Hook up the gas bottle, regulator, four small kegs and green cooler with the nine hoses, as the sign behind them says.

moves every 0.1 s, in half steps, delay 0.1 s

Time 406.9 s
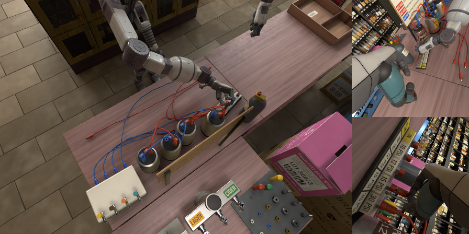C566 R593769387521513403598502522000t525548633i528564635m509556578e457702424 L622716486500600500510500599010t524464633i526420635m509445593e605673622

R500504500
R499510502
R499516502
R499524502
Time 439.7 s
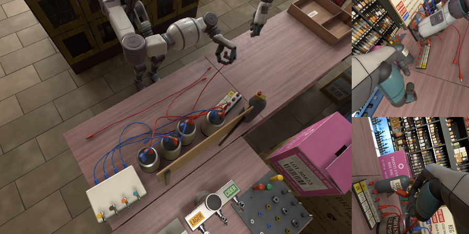C566 R584729433500567426592470473000t524547633i528565636m509556578e458693424 L622716486500600500510500599010t524464633i526420635m509445593e605673622

R565500449468480512500e522482512
R560518454468480510500e520496511
R552542460468480510500e520510511
R546568465468480512500e520524511
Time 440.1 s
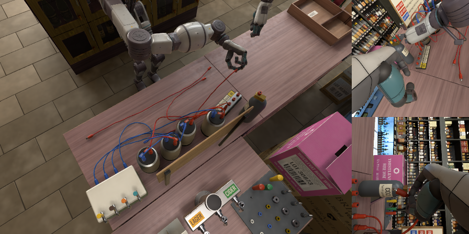C566 R598727421505548412596475492000t524547633i528565636m509556578e464689427 L622716486500600500510500599010t524464633i526420635m509445593e605673622

R541584469468480512500e520534511
R537592468468480512500e518542511
R534590472470482511500e521542514
R531580475473484509500e521538516
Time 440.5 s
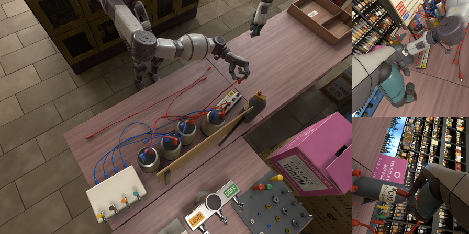C566 R607741414514527405598485510000t524547633i528565636m509556578e469695430 L622716486500600500510500599010t524464633i526420635m509445593e605673622

R523564481480486507500e515530512
R516546488486490505500
R508528494493494504500
R502512499t503518490i504482488
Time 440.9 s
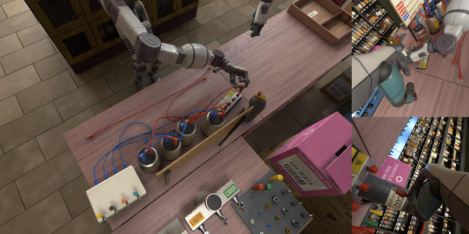C566 R613753409521513403598493520000t524547633i528565636m509556578e473701433 L622716486500600500510500599010t524464633i526420635m509445593e605673622

Rt502515492i503485490
Rt502511494i503488492m500500499
Rt501509496i502490494
hold
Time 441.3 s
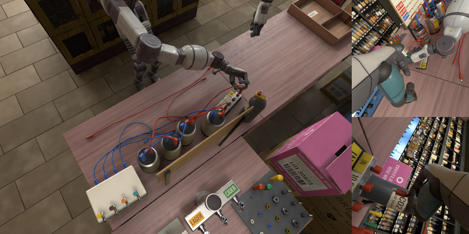C566 R613755409522512403598494521000t524547633i528565636m509556578e473702433 L622716486500600500510500599010t524464633i526420635m509445593e605673622

hold
R500502500t501509495m500500501
hold
hold
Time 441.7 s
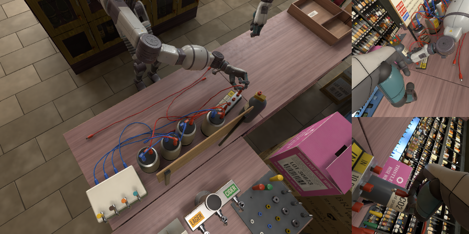C566 R613755409522512403597494521000t525547634i529565637m509556578e473702433 L622716486500600500510500599010t524464633i526420635m509445593e605673622

hold
hold
R495502495
R489506487
R480510474
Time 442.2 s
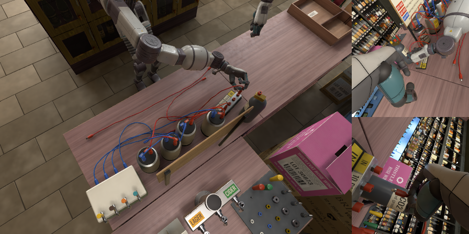C566 R613755408522512403597494521000t525547634i529565637m509556579e473702433 L622716486500600500510500599010t524464633i526420635m509445593e605673622

R472514466501500502500t500508496
R466518456t500507497i500492495m500500501e468498479
R464522455m500499502e468500479
R467524460499500502500t501508496i501491494e472504482
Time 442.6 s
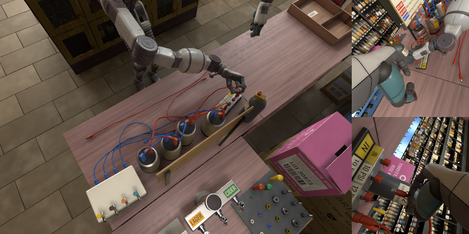C566 R607758402522513403598495521000t525547634i529565637m509556579e468703430 L622716486500600500510500599010t524464633i526420635m509445593e605673622

R477522471
R488514482t501509496i502490494
R496512493t501509495m500501499
R498506499
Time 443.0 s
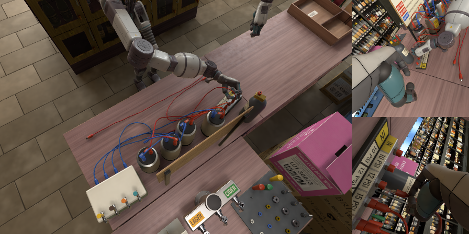C566 R602763395522513403598496522000t524547634i528566637m509555580e463704427 L622716486500600500510500599010t524464633i526420635m509445593e605674622

hold
R500500500m500500499
hold
hold
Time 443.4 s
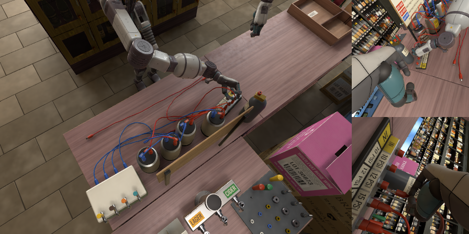C566 R602763395522513403598496521000t524546634i528565637m509556579e463705427 L622716486500600500510500599010t524464633i526420635m509445593e605674622

hold
hold
R499502502
R499504504
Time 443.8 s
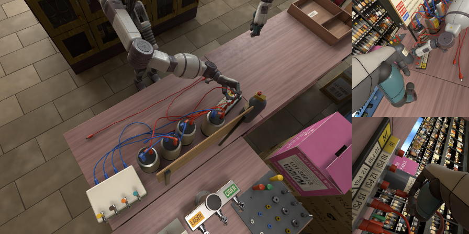C566 R602763395522513403598496521000t524546634i528565637m509556579e463705427 L622716486500600500510500599010t524464633i526420635m509445593e605674622

R499508504
R499510504
R500510506
R501508504
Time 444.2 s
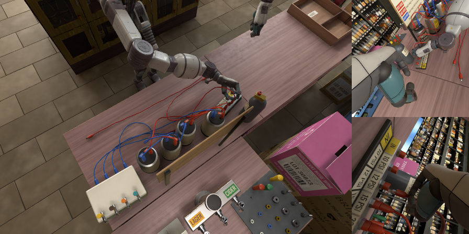C566 R602765396522513403598496521000t524546634i528565637m509556579e463706427 L622716486500600500510500599010t524464633i526420635m509445593e605674622

R499508502
R500508500
R500508500
R500508500
